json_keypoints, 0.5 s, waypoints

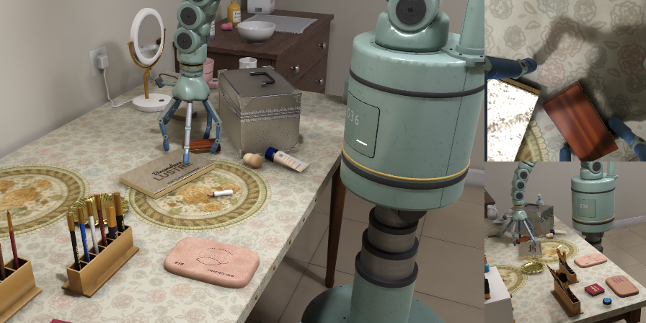R 436 -329 18, 6 0 -100, -100 5 -6, 113, tips 0 -63 192, 132 -43 171, 37 51 192, -37 51 192, -132 -43 171. Camera 782 927 623, -33 -83 -45, -93 36 1
{"arm": {"points": [429.1, -328.7, 137.8, 502.1, -332.4, 21.7, 369.4, -325.2, 14.3], "thumb": [0.0, -63.0, 191.8], "index": [131.9, -42.9, 171.4], "middle": [36.8, 50.7, 191.8], "ring": [-36.8, 50.7, 191.8], "little": [-131.9, -42.9, 171.4]}}

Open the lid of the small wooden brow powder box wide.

{"arm": {"points": [407.4, -331.3, 138.9, 481.4, -333.0, 30.8, 378.1, -327.0, 11.3], "thumb": [0.0, -48.3, 191.8], "index": [137.0, -44.9, 166.3], "middle": [27.2, 38.1, 191.8], "ring": [-27.2, 38.1, 191.8], "little": [-138.1, -44.9, 165.3]}}
